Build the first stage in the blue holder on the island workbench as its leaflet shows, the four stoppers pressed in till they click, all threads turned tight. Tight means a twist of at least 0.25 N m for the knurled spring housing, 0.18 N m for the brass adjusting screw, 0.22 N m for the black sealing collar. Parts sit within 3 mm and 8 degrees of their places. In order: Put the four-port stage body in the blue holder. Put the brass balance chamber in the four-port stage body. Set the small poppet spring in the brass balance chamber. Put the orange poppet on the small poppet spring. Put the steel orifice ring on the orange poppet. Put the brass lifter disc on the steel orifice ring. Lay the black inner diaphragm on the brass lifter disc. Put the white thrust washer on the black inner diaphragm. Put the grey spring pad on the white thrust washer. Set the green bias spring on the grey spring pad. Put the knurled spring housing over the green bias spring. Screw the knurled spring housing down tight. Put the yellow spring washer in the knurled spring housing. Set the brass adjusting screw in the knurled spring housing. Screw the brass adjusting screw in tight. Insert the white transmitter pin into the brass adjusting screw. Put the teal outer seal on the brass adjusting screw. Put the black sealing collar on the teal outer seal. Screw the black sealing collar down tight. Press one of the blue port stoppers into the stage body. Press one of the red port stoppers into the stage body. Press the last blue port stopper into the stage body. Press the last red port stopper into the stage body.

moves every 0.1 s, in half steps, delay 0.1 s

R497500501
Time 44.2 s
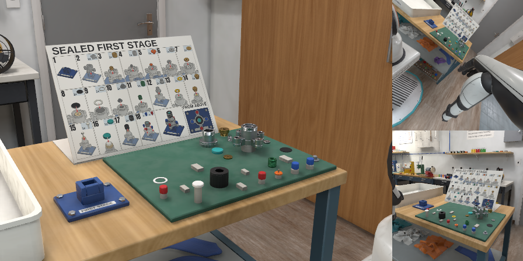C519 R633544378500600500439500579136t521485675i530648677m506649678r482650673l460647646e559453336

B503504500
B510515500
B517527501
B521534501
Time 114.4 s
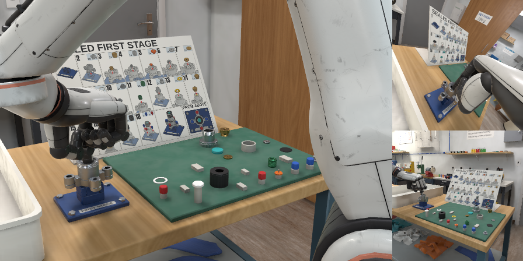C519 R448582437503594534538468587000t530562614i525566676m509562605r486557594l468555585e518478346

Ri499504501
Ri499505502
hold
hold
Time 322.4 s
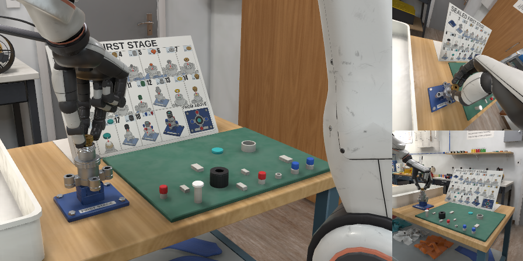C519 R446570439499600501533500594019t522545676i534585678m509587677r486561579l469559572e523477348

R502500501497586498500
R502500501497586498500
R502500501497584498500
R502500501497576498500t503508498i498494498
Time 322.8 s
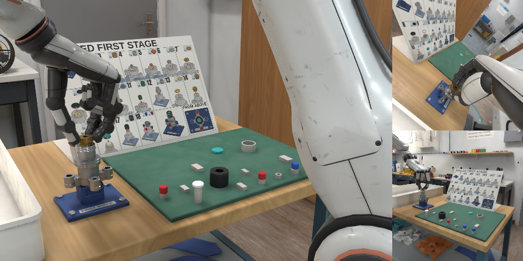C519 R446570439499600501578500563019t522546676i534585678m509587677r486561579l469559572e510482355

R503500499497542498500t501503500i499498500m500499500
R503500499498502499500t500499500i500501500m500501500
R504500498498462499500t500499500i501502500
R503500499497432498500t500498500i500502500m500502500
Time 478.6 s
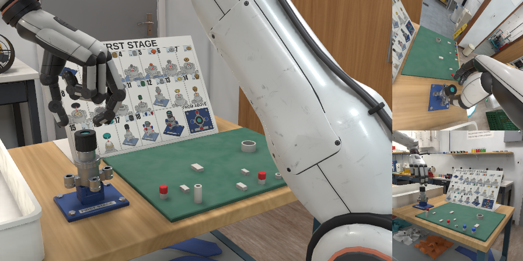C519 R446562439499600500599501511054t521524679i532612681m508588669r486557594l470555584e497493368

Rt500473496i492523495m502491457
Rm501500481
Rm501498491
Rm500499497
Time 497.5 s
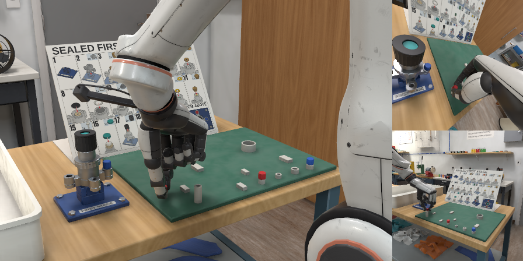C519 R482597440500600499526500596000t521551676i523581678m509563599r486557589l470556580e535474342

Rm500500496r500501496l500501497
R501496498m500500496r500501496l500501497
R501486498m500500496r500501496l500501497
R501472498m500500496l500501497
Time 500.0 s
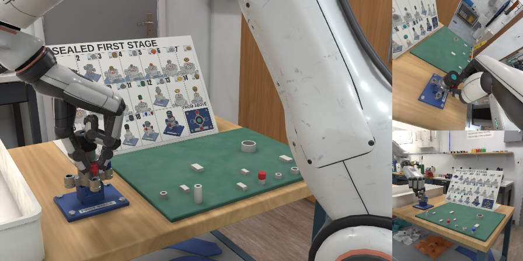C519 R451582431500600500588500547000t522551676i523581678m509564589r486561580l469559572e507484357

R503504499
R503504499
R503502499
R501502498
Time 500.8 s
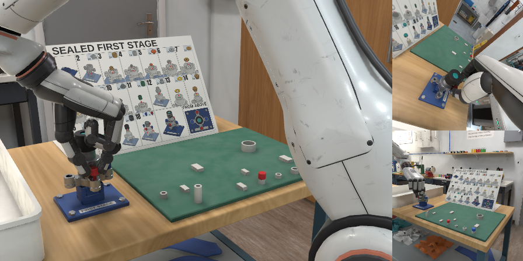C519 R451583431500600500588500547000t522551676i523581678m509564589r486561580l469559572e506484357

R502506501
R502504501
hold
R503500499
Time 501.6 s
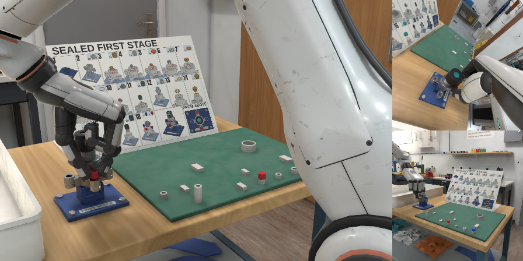C519 R451585431500600500588500547000t522551676i523581678m509564589r486561580l469559572e506485358

Rt505531487i505470487
R504502501t505532487i506469486
Ri505468486
R502504501i505468486
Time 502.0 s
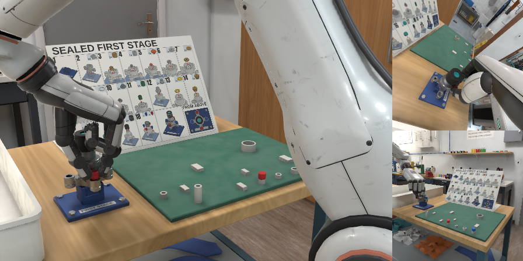C519 R451585431500600500588500547000t522552676i522581678m509564589r486561580l469559572e506485357

R502506501
R503510499
R503512499
R503516499
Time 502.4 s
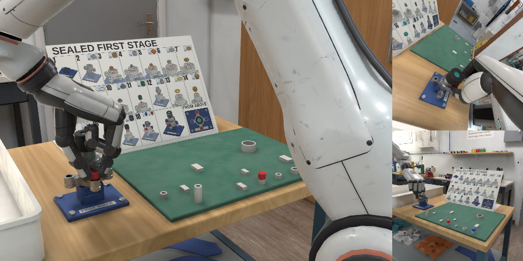C519 R451585431500600500588500547000t522552676i523581678m509564589r486561580l469559572e506485358

R503520499
R503522499t503530488
R503526499
R504528501
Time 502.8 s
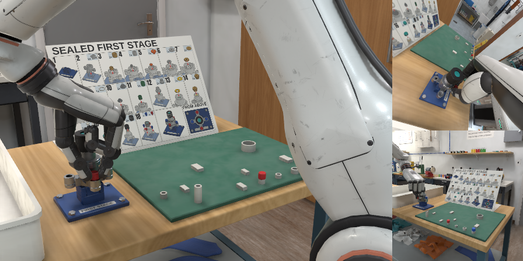C519 R451586431500600501588500547000t521552675i523581678m509564589r486561580l469559572e506485358

R502498501
hold
R502502501500500500500
hold
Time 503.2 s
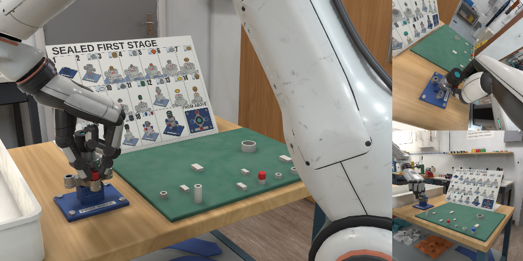C519 R451586431501600500588499547000t521552676i523581678m509564589r486561580l469559572e506485358

hold
hold
R503498499
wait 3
Rt503520493i504478492
Rt501505499i501495499
Rt500499500i500501500
Rt500499500i500501500
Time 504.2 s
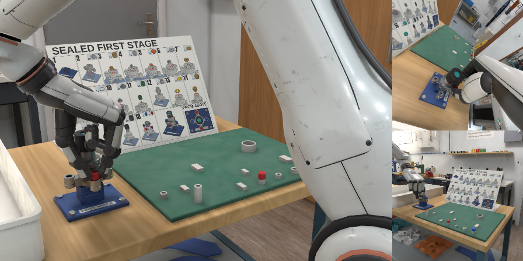C519 R451586431500600500588499547000t521551676i523582678m509564589r486561580l469559572e506485358

Rt500499499i500502499
hold
R503496499t500498500i499503500
R506484494t500490500i498509500m500501504r500500504l500499502
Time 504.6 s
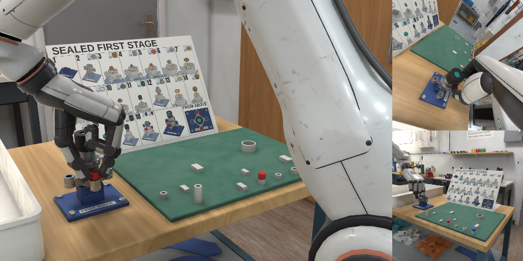C519 R451586431500600500588500547004t521549675i523584678m509564589r486561580l469559572e506485358

R511472491t501485501i499514500m500500507r500499506l501497508
R519462489498498499500t501485501i500514500m500496508r500498505l500498505
R532462495496494499500i500509500m499498509r500497508l500499503
R562470512492488497500m499501505l501498504
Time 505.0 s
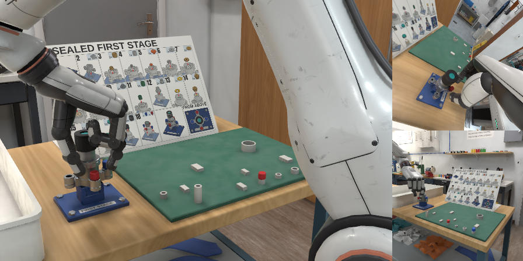C519 R453581429501600500588499548024t521535676i522597678m510563596r486560585l469556578e509483356

R588484528490482493500m500501506r499501504
R597500539488480492500m500500503r500500503l501499504
R597508541490480491500m500500503
R600512545491478489500m500500502l500501502
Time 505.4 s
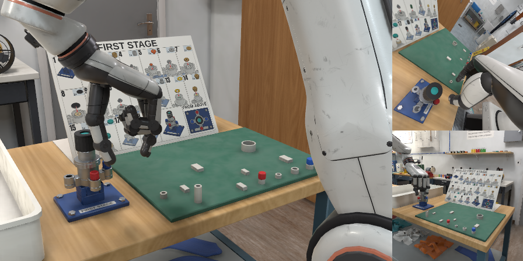C519 R469577434504600493581501558029t521531677i522602678m509562604r486559592l470554582e519479353

R600512545491478489500r500499501
R599512543491480489500
R597512541492480490500
R598512544493478488500
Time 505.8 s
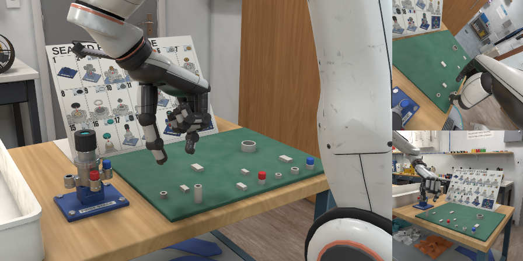C519 R491580443513598485571501570029t521531677i522602678m509562605r486557594l469555584e526477353

R598512544495478487500
R596512543495478487500
R596512543495478487500
R599514543495478487500
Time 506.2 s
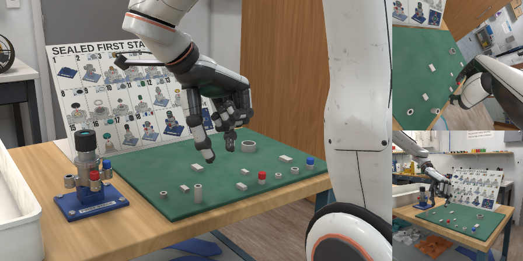C519 R512583453523596482559502581029t521531677i522602678m509562605r486557594l469555584e530477353

R596514540496480488500
R596514543497480486500
R596512543498478484500
R596514540498478484500
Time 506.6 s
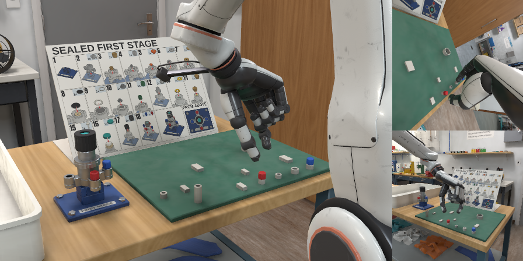C519 R534585462534592481545502589029t521531677i522602678m509562605r486557594l469555584e534477356

R594514539497478486500
R591516540497478486500
R582518536500480486500
R563522525502486489500
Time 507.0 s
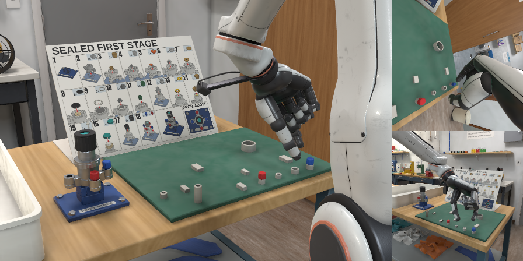C519 R555589471546587483530502595029t521531677i522602678m509562605r486557594l469555584e537478360

R534522513502492494500
R514514507
hold
hold
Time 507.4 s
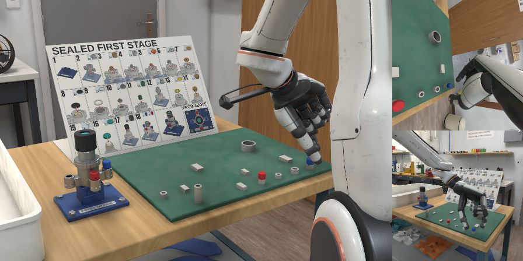C519 R564593475551585486524502597029t521531677i522602678m509562605r486557594l469555584e538479364

R499498497
hold
hold
R491508499t500502500
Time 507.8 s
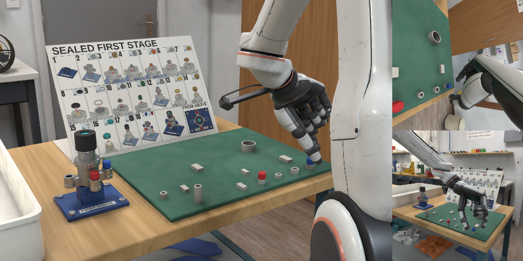C519 R564593475551585487524501597029t521531677i522602678m509562605r486557594l469555584e538479364

R484518499t500507500i500494500
R488520499501500498500t500512500i500489500
R496516499t500511500i500489500
R498510499t500503499i500497499
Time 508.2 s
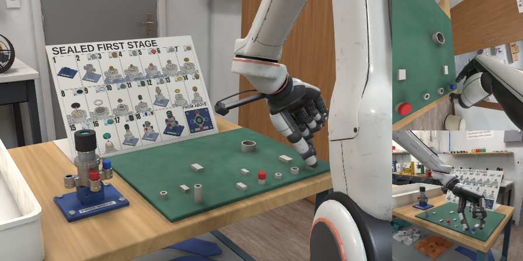C519 R562596475552585487524500597020t521538677i522596678m509562605r486557594l469555584e537480366

Rt501513497i502488497m500500497r500501497l501501498
R501498498t500499500i500499500m499500500r499500500l501500500
Rt501510498i501490498m500500498r500500498l501500499
Rt501518494i502482494m500500496r500500496l500501497
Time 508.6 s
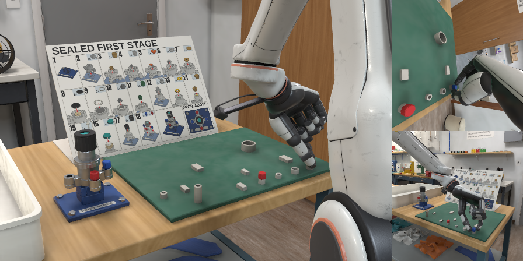C519 R562597475552585487524500597004t522549675i523585676m509562604r486557592l470556583e537480366

Rt500497501i499504501m500500501r500500501l500500501
Rt499499501i499502501m500500501r500500501l500500501
Rt501505499i501495499m500500498r500501498l501500498
Rt501514496i502486496m500500495r500500496
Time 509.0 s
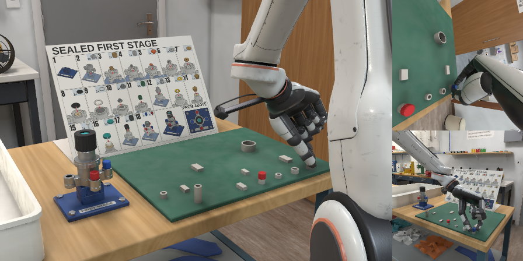C519 R562597475552585487524500597004t522548676i522586677m509562604r486557592l470556583e537480366

Rt501513496m500500495r500500496l501501496
Rt501513496m500500496r500500496l501501497
Rm500500496r500501496l501501497
Ri502489496m500500496r500501496l500501497
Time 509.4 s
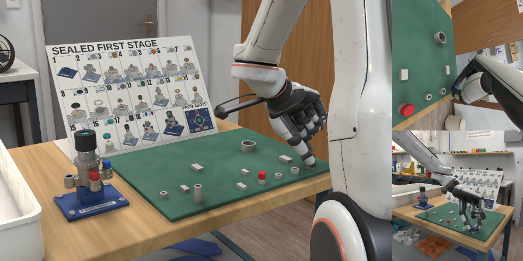C519 R562597475552585487524500597000t522551675i523582676m509562598r486557587l470557578e537480366

Ri502488496m500500496r500501496l500501497
Rm500500496r499501496l500501497
R501492498m500500496r499501497l500501497
R501478498
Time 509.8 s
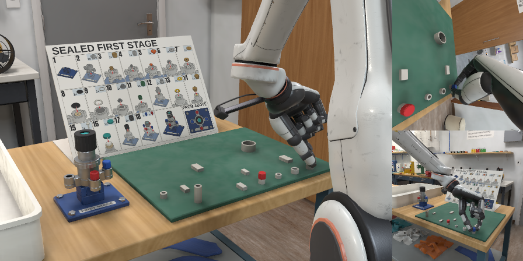C519 R562597475552585487524500597000t522551675i523582676m509562592r486559582l470559574e537480366

R498466499t501513496m500501497r500502498
R495458497
R478454490500496500500
R451448479500490500500
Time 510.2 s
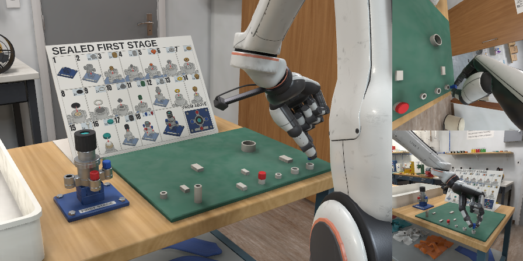C519 R562591475552585487524500597000t522552675i523582676m509563589r486560580l469559572e537479363

R428452471500486500500
R413458468500484500500
R407466466497484501500
R404470464497484501500
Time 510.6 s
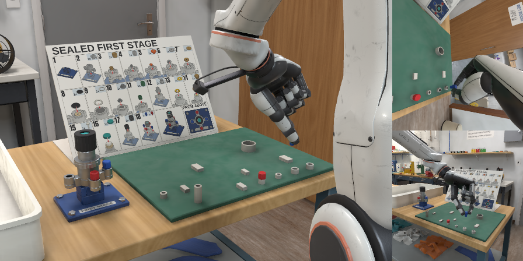C519 R547581470553585494514499599000t522552675i523582676m509563589r486560580l469559572e537476352

R404470464499486502500
R402470463499486502500
R404470464497484501500
R404470464497484501500
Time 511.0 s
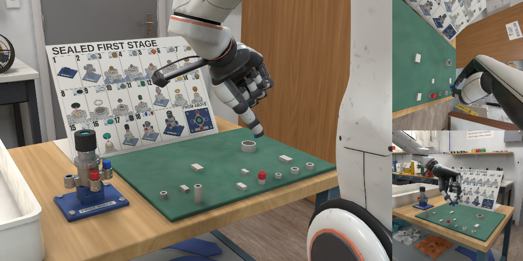C519 R527574463554584500502498600000t522552675i523582676m509563589r486560580l469559572e537475345

R404470464498484503500
R404470464498484503500
R405470465497486501500
R405470465497486501500
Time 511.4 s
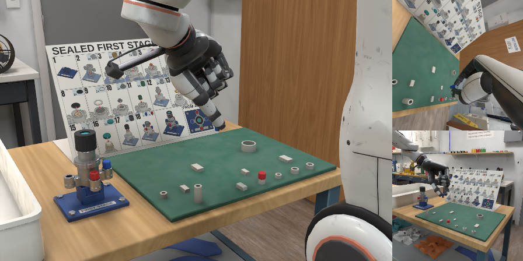C519 R505568456553584507490499599000t522552675i523582676m509563589r486560580l469559572e537474341

R405472465496484502500
R404470464498484503500
R405470465499484502500
R403470466497484501500
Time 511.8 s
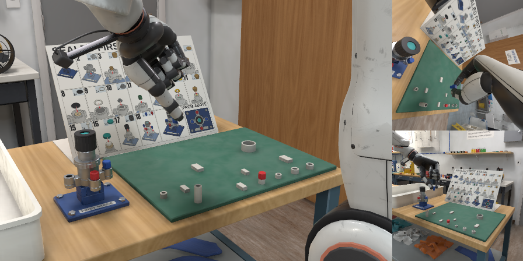C519 R485561449552584512478499598000t522552675i523582676m509563589r486560580l469559572e535474341

R406470468497484501500
R404470467499484502500
R405470465499484502500
R405470465499484502500
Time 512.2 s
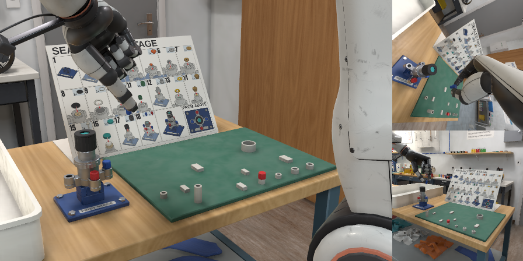C519 R463555442551584518466500594000t522552675i523582676m509563589r486560580l469559572e530475343

R407484466499484502500
R413512468499484502500
R429546476499484502500
R459578489499484502500
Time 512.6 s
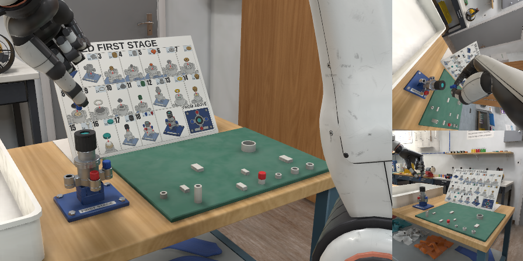C519 R443552434548584524455500590000t522552675i523582676m509563589r486560580l469559572e522477345

R483598496499488502500
R499602502
R505588503
R509568504
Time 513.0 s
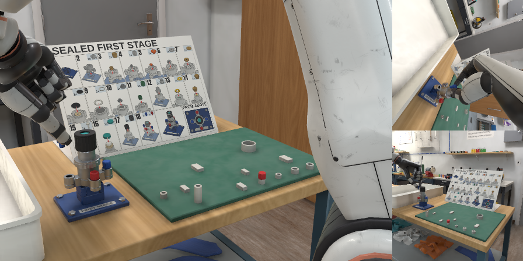C519 R437571433547584527448501586000t522552675i523582676m509563589r486560580l469559572e516479347

R508538503
hold
hold
R503498499
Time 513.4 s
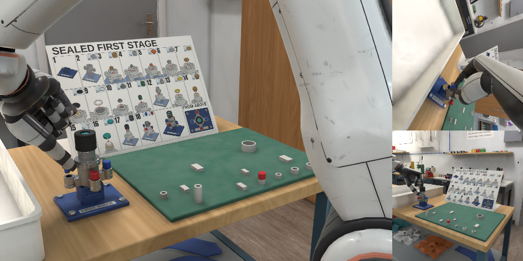C519 R438581434546584527448500586000t522552675i523582676m509563589r486560580l469559572e513480348

hold
hold
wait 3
R503500499
R506502499
